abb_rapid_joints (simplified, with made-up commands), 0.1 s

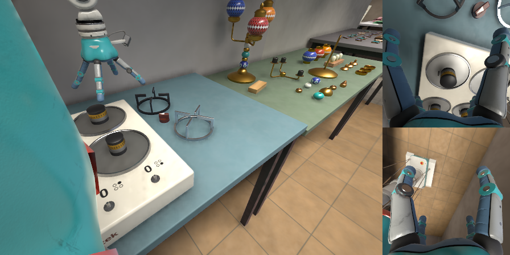R joints 91 103 -77 134 -70 86 -11, 304 -368 348, 1 1 -100, -49 -87 -1, 126, tips 0 -73 123, 72 0 123, 0 72 123, -72 0 123. L joints 9 118 -54 119 -81 39 -18, 224 561 143, 0 0 -100, 87 -49 0, 126, tips 0 92 112, 90 0 112, 0 -91 113, -91 0 113. Torso joints 533. Base. Head 52 38. Camera 129 68 340, 49 62 -61, 78 -62 0
T_ROB_R: MoveAbsJ [90.7,103.2,-77.1,133.8,-69.7,85.9,-11.2], v10, fine, tool0;
T_ROB_R: g_MoveTo 126.1;
T_ROB_R: Set_thumb [0.0,-72.6,123.2];
T_ROB_R: Set_index [72.4,0.0,123.3];
T_ROB_R: Set_middle [0.0,72.4,123.3];
T_ROB_R: Set_ring [-72.4,0.0,123.3];
T_ROB_L: MoveAbsJ [8.7,117.7,-54.3,118.9,-80.6,39.4,-18.3], v10, fine, tool0;
T_ROB_L: g_MoveTo 126.1;
T_ROB_L: Set_thumb [0.0,91.6,112.3];
T_ROB_L: Set_index [90.2,0.0,111.9];
T_ROB_L: Set_middle [0.0,-90.7,113.3];
T_ROB_L: Set_ring [-90.7,0.0,113.3];
Set_torso [533.4];
Set_base [0.0,0.0,0.0];
Set_head [51.7,37.7];

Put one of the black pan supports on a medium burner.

T_ROB_R: MoveAbsJ [90.7,103.2,-77.0,133.8,-69.7,85.9,-11.1], v10, fine, tool0;
T_ROB_L: MoveAbsJ [12.0,109.4,-49.6,109.2,-80.5,49.2,-21.8], v400, fine, tool0;
T_ROB_L: Set_thumb [0.0,88.7,112.9];
T_ROB_L: Set_index [82.0,0.0,117.4];
T_ROB_L: Set_middle [0.0,-91.6,110.7];
T_ROB_L: Set_ring [-91.7,0.0,110.6];
Set_head [51.6,37.7];
